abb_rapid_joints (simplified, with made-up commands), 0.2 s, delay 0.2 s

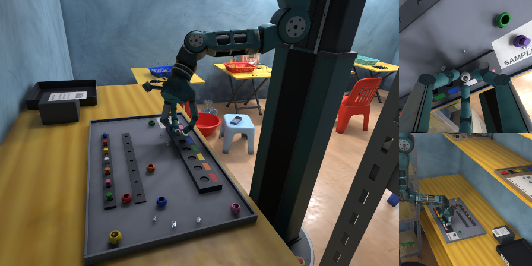R joints 28 -13 96 33 -58 123, 336 -80 45, -1 0 -100, -95 -31 0, 30, tips 0 -23 152, 20 12 152, -20 12 153. Torso joints 827. Base. Camera 671 536 394, -50 -74 -46, -84 54 5
MoveAbsJ [28.4,-12.6,96.1,33.0,-58.3,122.5], v10, fine, tool0;
g_MoveTo 30.1;
Set_thumb [0.0,-23.3,152.1];
Set_index [20.3,11.7,152.5];
Set_middle [-20.2,11.7,152.5];
Set_torso [827.1];
Set_base [0.0,0.0,0.0];

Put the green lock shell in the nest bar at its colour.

MoveAbsJ [36.5,-6.3,92.9,37.3,-70.6,109.4], v200, fine, tool0;
g_MoveTo 30.9;
Set_thumb [0.0,-23.6,152.1];
Set_index [21.1,11.4,152.5];
Set_middle [-21.0,11.4,152.5];
Set_base [-0.1,0.0,0.0];
